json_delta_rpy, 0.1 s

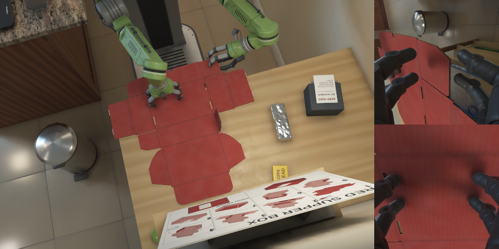R 534 -49 17, 1 0 -100, 0 100 0, 90, tips 18 -53 147, 18 53 146, -18 53 146, -18 -53 146. L 441 193 15, -9 -76 -64, 7 63 -77, 50, tips 18 33 147, 18 -33 147, -18 -33 147, -18 33 147. Base. Camera 1058 0 1253, -30 0 -95, 26 96 -8

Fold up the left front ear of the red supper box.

{"right": {"grip": 0.72}, "left": {"position": {"x": 0.6, "y": -7.0, "z": 11.1}}}
